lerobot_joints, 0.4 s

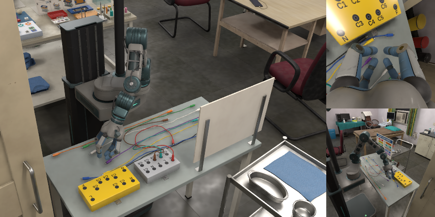R joints -51 94 21 120 20 13 114, 411 -249 82, 7 -51 -86, -97 -24 6, 29, tips 0 -24 157, 24 0 158, 0 24 157, -24 0 157. Torso joints 579. Base. Camera 1520 -892 1289, -60 53 -60, 63 77 5
{"j1.pos": -51.0, "j2.pos": 93.6, "j3.pos": 21.2, "j4.pos": 119.9, "j5.pos": 19.8, "j6.pos": 13.2, "j7.pos": 113.6, "grip.pos": 18, "thumb_x.pos": 0.0, "thumb_y.pos": -24.2, "thumb_z.pos": 157.2, "index_x.pos": 24.0, "index_y.pos": 0.0, "index_z.pos": 157.7, "middle_x.pos": 0.0, "middle_y.pos": 23.7, "middle_z.pos": 157.2, "ring_x.pos": -23.7, "ring_y.pos": 0.0, "ring_z.pos": 157.5, "t1.pos": 579.3, "forward.pos": 0.0, "left.pos": 0.0, "turn_left.pos": 0.0}

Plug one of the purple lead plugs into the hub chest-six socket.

{"j1.pos": -61.2, "j2.pos": 92.4, "j3.pos": 19.4, "j4.pos": 129.4, "j5.pos": 31.7, "j6.pos": 1.0, "j7.pos": 104.9, "grip.pos": 18, "thumb_x.pos": 0.0, "thumb_y.pos": -24.2, "thumb_z.pos": 157.1, "index_x.pos": 24.0, "index_y.pos": 0.0, "index_z.pos": 157.7, "middle_x.pos": 0.0, "middle_y.pos": 23.8, "middle_z.pos": 157.2, "ring_x.pos": -23.8, "ring_y.pos": 0.0, "ring_z.pos": 157.5, "t1.pos": 579.3, "forward.pos": 0.0, "left.pos": 0.0, "turn_left.pos": 0.0}
